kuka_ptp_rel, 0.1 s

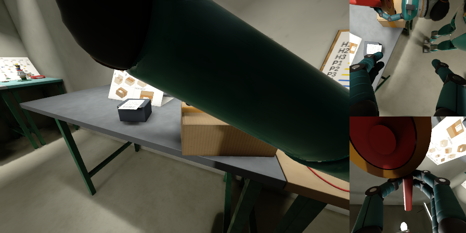R joints 60 11 -54 108 -42 -86 -66, 548 48 308, 99 0 10, 6 77 -63, 16, tips 0 -17 145, 12 16 146, -12 16 146. L joints 130 89 -95 97 135 -87 37, 425 252 411, 5 -40 -92, -100 -1 -5, 104, tips 0 62 146, 12 -59 147, -12 -60 147. Torso joints 474. Base. Head 2 25. Camera 200 2 257, 90 3 -43, 3 -100 0

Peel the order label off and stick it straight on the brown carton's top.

R: PTP_REL {A1 -1.51, A2 2.68, A3 1.18, A4 2.97, A5 0.21, A6 -0.88, A7 -1.20}
R: GRIP(0.9)
L: PTP_REL {A1 0.02, A2 -0.09, A3 0.00, A4 0.00, A5 -0.01, A6 0.02, A7 0.08}
L: GRIP(104.3)
